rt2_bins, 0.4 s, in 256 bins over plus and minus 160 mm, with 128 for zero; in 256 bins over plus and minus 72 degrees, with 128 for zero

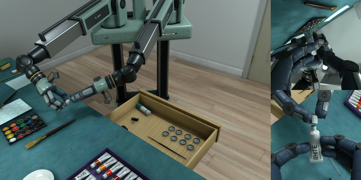R 655 -362 179, 40 64 -66, 91 -16 39, 16, tips 0 -18 129, 12 14 131, -12 16 130. L 646 -318 213, 24 -94 -25, 84 7 54, 1, tips 0 10 145, 12 -6 146, -12 -10 146. Camera 1404 -72 734, -83 1 -55, 5 100 -5

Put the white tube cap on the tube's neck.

0 128 128 128 128 128 128 253 128 128 128 128 128 128 128 128 128 128 127 127 124 126 132 255 128 128 128 128 128 128 128 128 128
